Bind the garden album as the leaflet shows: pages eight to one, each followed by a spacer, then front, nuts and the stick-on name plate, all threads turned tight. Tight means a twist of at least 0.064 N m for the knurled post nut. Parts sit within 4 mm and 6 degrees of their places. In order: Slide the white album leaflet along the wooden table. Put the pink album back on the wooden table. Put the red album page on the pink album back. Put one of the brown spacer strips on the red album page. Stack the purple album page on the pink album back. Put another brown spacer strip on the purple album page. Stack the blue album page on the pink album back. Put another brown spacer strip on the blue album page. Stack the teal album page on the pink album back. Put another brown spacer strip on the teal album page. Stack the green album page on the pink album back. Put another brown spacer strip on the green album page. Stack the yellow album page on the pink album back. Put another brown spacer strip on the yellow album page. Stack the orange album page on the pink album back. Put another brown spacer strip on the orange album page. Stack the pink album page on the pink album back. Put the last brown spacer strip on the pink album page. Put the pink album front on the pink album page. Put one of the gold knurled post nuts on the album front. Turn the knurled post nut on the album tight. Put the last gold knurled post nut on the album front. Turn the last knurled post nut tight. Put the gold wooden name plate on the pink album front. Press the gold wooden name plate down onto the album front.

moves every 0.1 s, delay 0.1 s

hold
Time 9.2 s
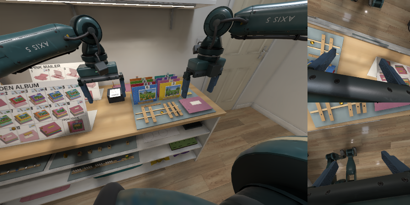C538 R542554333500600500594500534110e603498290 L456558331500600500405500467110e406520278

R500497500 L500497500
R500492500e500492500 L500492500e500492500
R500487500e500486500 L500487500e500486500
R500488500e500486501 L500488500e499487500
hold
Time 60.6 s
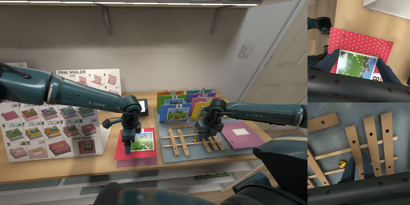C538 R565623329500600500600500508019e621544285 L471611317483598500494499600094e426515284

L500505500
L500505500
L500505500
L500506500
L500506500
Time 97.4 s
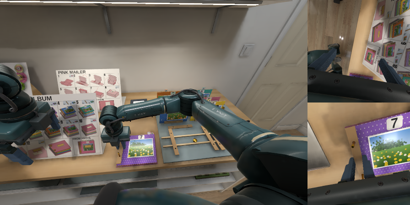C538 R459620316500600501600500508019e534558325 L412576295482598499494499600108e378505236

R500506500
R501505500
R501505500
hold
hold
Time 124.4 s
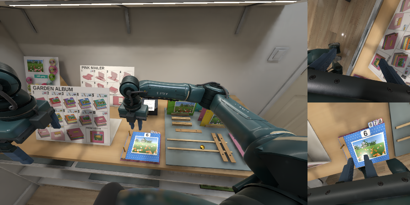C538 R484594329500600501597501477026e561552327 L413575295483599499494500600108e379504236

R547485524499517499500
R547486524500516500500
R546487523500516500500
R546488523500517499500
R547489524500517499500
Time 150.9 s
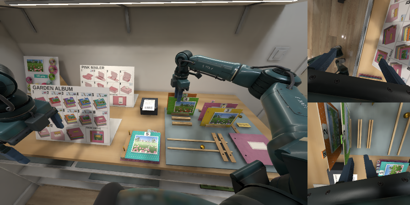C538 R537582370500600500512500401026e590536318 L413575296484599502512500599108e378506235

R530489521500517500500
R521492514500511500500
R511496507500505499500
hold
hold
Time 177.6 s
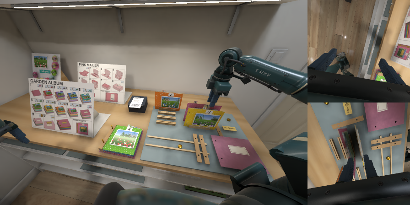C538 R570578349500600501485501401026e617539292 L393575282482598504520500598108e368521213

R500508500
R500516499499500500500
R500523498
R500525498
R500523499
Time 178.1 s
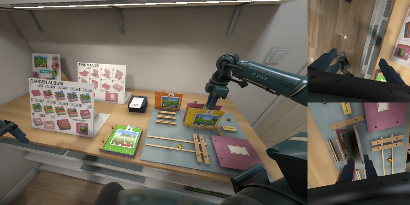C538 R570584349500600499485500401026e617540292 L393575282482598504520500598108e368521213

R500517499
R500509500
R501503500
hold
R500500500
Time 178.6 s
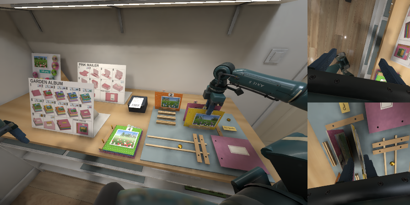C538 R570591349500600500485500401026e618541291 L393575282482598504520500598108e368521213

R499500500500500500474
hold
R500500500
hold
hold
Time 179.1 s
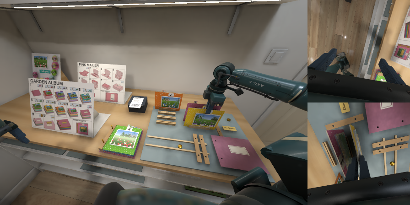C538 R570591349500600500485500401002e618541291 L393575282482598504520500598108e368521213

hold
R500498500 L501500502
R500488500 L510498509503504498500
R496478500 L521497519506508495500
R480477503 L533496528510512492500
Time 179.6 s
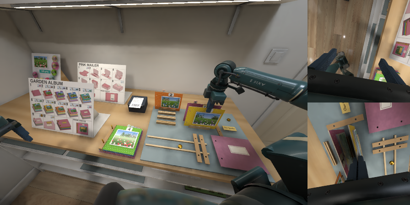C538 R570587349500600500485500401001e617541292 L398575286486599509525495597108e368520215

R463483505e482493525 L540495535512514490500e504491518
R451489507 L544495539513516489500e504491520
R447491507500501500500 L545494540513517488500e505493523
R445492504497506502500 L546493539513517488500
R445489500495511505500 L546493538514516488500
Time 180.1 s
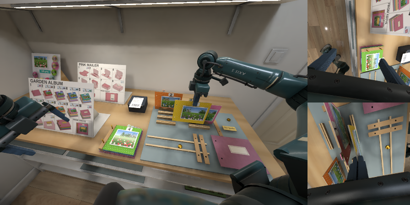C538 R546580352500600498482498402001e605538307 L420572305511595530547469582108e371516227

R446484494492518507500 L546492538514516488500
R446480489490523509500 L547492538514517488500
R446478486488527511500 L546492538514517489500e508504530
R447477485486530512500 L546492538514516489500e509506531
R447476485486531512500 L546491537514516488500e511510533
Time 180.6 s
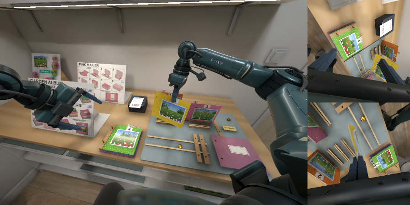C538 R518570346479596483446474420001e591536317 L445568324540581544558441556108e375518242

R447476486486531512500 L546492536513517488500
R448477486486530512500 L545492536513516489500
R451478487486529511500 L542492534513515489500
R460481490489524509500 L535493528511513491500
R470485493492518507500 L525495520508509493500
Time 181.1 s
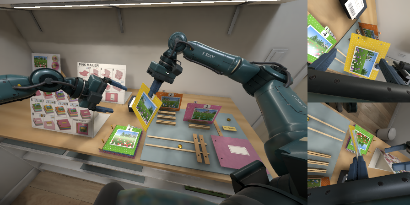C538 R492559339451585480423447464001e584535321 L467564341566561544556421525108e382529259

R484492496496509504500 L514497510505505496500
R495498498498503502500
R500500500
L500500500
hold
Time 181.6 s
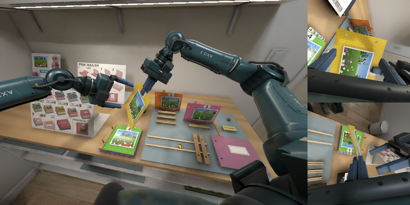C538 R488557338446582480423443473001e584535321 L470563344570556543554418519108e383532262

hold
L508507505500501499500
L517513509500502499500
L519514509
L514510507500501499500
L507506503
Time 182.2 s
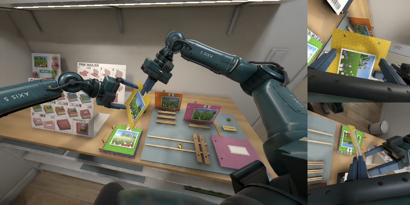C538 R488557338446582480423443473001e584535321 L476568347572556542554418518108e388535267

hold
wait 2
L501500500
L501501501
hold
hold
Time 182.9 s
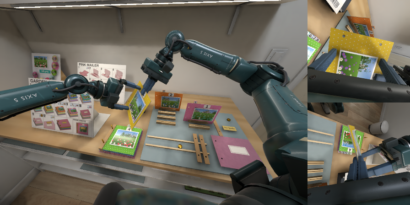C538 R488557339447582480422443473001e584535321 L478569347572555542553417518108e388535268

hold
L501500500500500500460
L501500500500500500460
L501500500500500500460
L500500500500500500460
L500501500500500500490
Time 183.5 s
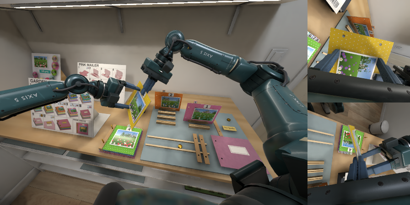C538 R488557338447582480422443473001e584535321 L478569347572555542553417518094e388535268

L500501500500500500490
L500501500500500500490
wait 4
R500499500500500501527
hold
R500500500
hold
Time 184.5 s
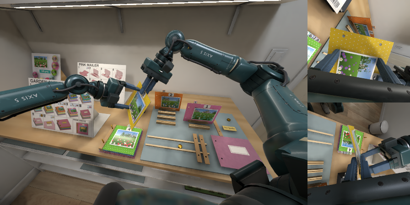C538 R488556338446582481423443473019e584535321 L478569347572555542553417518094e388535268

hold
hold
R504494502
R510484504
R520477506501498500500e508489495 L499503498498497502500
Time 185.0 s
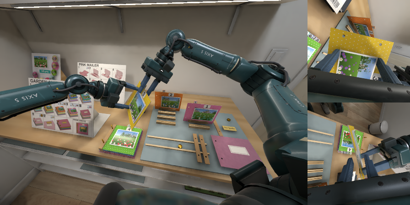C538 R490554339446582480423443473028e584534321 L478569347572555542553417518094e388535268

R530475506503493500500 L495510495494492505500
R539487504505484500500 L490519491489487509500
R543508501508474501500 L485527487485482512500
R545526498510468501500 L482531484483479514500
R546531497511466501500 L481532483482477515500
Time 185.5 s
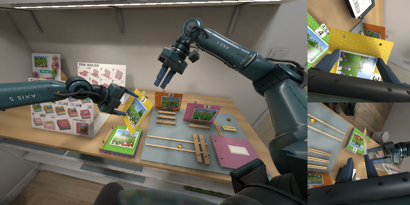C538 R509552341453584473437447443028e593535316 L472580342550574544558433547094e392520267

R546531497511465501500 L480532482482477516500e527466508
R546531498511465501500 L480531481482477516500
R546530498511466501500 L480531481482476516500
R546530498511466501500 L481531480481476515500
R546530499511465501500 L482530480482477515500
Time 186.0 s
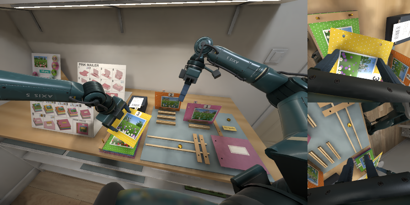C538 R533568339471590467486461409028e603541309 L461596332509595529543470585094e406508273

R546530499511465501500 L483528479482478514500
R546530500510465501500 L485524481485481513500
R546530500510465501500 L489518485488486510500
R545530500511466501500 L493511491492491506500
R545530500511466502500 L497505496
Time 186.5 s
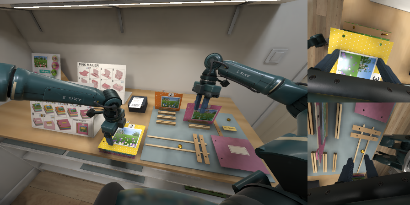C538 R557584339489595472544479412028e613544299 L454607324483599504518500598094e417511280

R546530500511465501500
R545529501511465501500
R545529501511465501500
R545530502511465501500
R544530502511466501500
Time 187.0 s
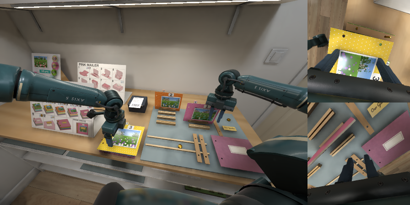C538 R579599339499599486585494447028e620543286 L454608324483599503518500598094e417512280

R542529502510467501500
R533528501508474501500
R519526500505484501500
R508520500502493500500
R503510500501498500500
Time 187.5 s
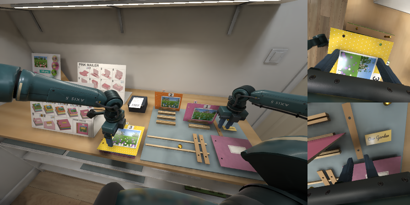C538 R595614340500600500599500488028e625539274 L454608324483599503518500598094e417512280

hold
hold
hold
R498511500 L494502508
R497522499 L489504515500501501500e496511503
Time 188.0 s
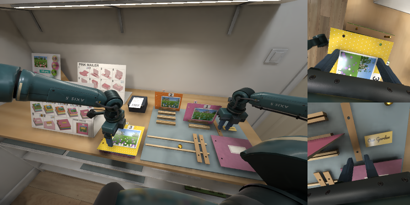C538 R595616340500600501599500489028e625539275 L453608325483599503518500598094e417512280

R498525499 L487505517e492516503
R499519500 L490505515501501500500e493514502
R500511500 L494503509
hold
hold
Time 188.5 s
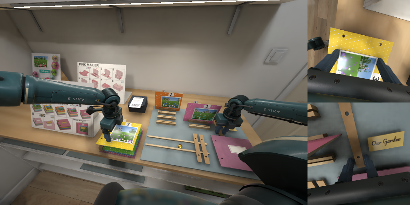C538 R594624340500600500599500489028e624540277 L449609331483598504519499598094e414517281

hold
R500500500499500499472
L500501500
L500503500
L500504500
L500505500
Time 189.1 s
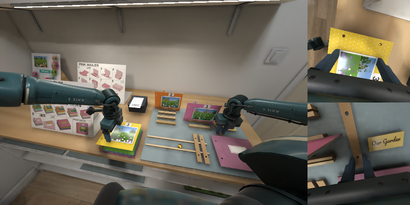C538 R594624340500600500599499489019e624541277 L449610331483598504519499598094e414518281

L500505500
L500505500
L500505500
L500505500
L500499500
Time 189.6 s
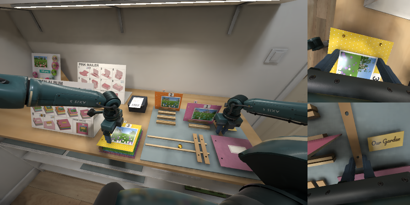C538 R594624340501600500599499488019e624541278 L449613331482598505519499598094e415519282

hold
hold
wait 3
L500501500
L500503500
L500505500499501500500
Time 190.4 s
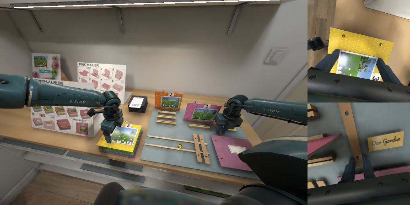C538 R594624340501600500599499489019e624541277 L449612331483598504519499598094e414519282

L500506500
L500507500
L500508500e497508501
L500508499e495511501
L500500500500500500500e501498500
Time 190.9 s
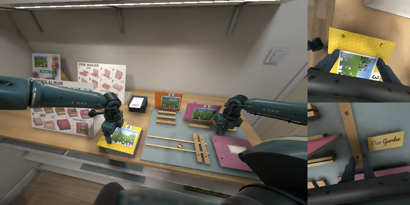C538 R594624340501600500599499489019e624541278 L449614331483598504520500598094e414522283

hold
hold
hold
hold
hold
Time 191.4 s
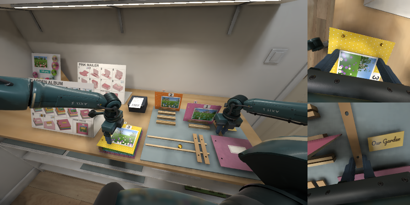C538 R594624340501600500599499489019e624541277 L449614331482598504520500598094e415520282

L500500500499500500500
L500502500
L500505499
L500506499500500499500
L500506500e495509500
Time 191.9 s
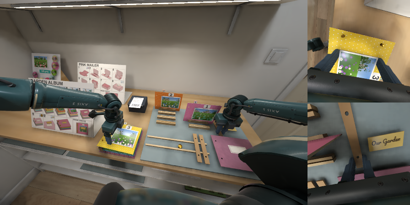C538 R594624340501600500599499489019e624541277 L449616331483598503520500598094e415521283

L500506500e494511500
L500506500e496510501
hold
hold
hold
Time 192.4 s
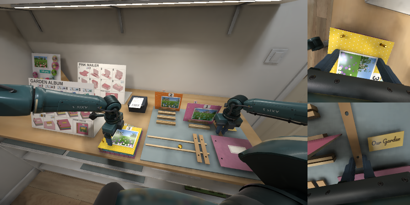C538 R594624340501600500599499489019e624541278 L449617331484599503520500598094e413525283

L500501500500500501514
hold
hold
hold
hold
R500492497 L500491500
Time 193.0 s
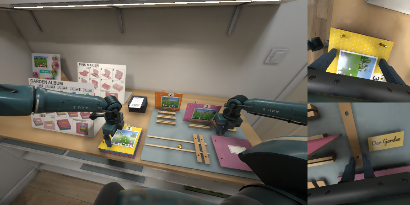C538 R594624340501600500599499489019e624541277 L449618331483598503520500598108e413525283

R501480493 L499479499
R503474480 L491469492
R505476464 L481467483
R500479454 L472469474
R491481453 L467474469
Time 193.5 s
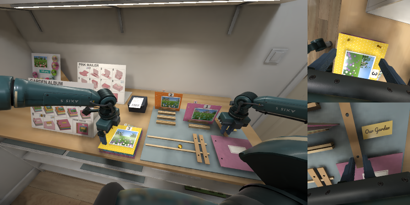C538 R595614329501600500599499488020e627533264 L444605326483598503520500598108e404515275

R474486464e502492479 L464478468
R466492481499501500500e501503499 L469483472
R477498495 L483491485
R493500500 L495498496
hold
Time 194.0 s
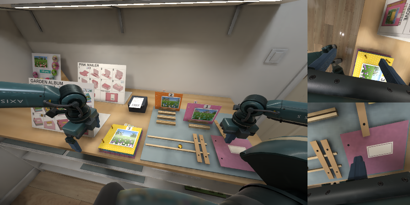C538 R585609317501600500599499488000e628531260 L430596314483599503520500598108e393509263

R500500500
R500500500500500500528 L500500500
R504501507
R510504517
R515506529500499500500
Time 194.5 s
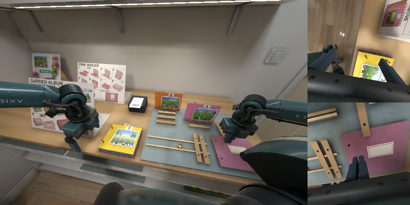C538 R586610319501600499599499488013e628532262 L430596314483598503520500598108e393509263

R520508538
R520507538501498501500
R517506530
R510503519
R504501508
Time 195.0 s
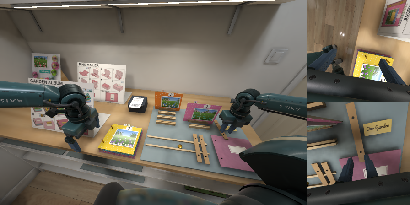C538 R595613335500600500599500490028e626536271 L430596314483598503520500598108e393509263

hold
hold
R500502501
R501510505
R502519509
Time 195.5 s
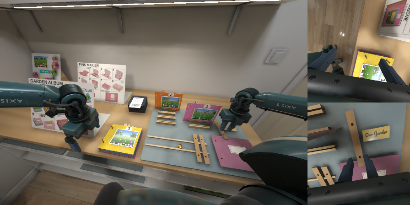C538 R595614337500600500599500490028e626537272 L430596314483598503520500598108e393509263

R502521509
R502518505
R501510502
hold
hold
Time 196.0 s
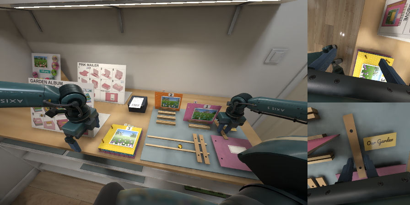C538 R596622340500600500599500490028e625539276 L430596314483598503520500598108e393509263

hold
R500500500500500499472
hold
R499500500500500500500
hold
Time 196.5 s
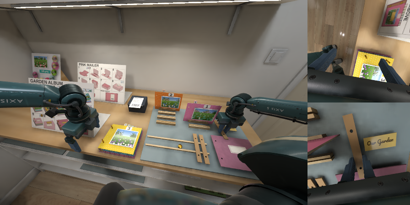C538 R596622340501600500599499490019e625539276 L430596314483598503520500598108e393509263

hold
hold
R500488500 L492495493
R500475500 L483490485
R500465500 L474485476e472502467
R500462500 L468482471e468505459
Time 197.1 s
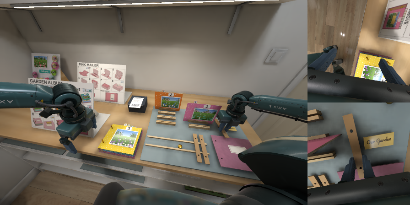C538 R596615340500600500599500490019e625538273 L426594310483598503520500598108e387509256

R499461500 L465481469e469505453
R500461500 L465480469e471510451
R500461500 L465480468e474514449
R499461500 L464480468e479513449
R499461500 L465481469e484513450
